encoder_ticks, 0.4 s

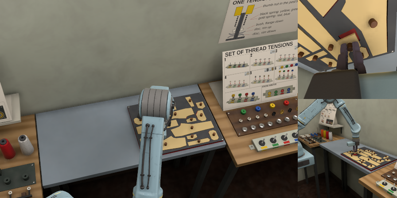R joints 20 44 -7 104 0 37 65, 527 -218 48, 1 0 -100, -96 30 -1, 10. Torso joints 539. Base. Camera -263 146 1343, 59 -22 -78, -29 -95 5
2275,2553,1966,3233,2051,2464,2783,10,539,0,0,2048

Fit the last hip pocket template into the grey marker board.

2278,2573,1971,3232,2059,2442,2781,0,539,0,0,2048
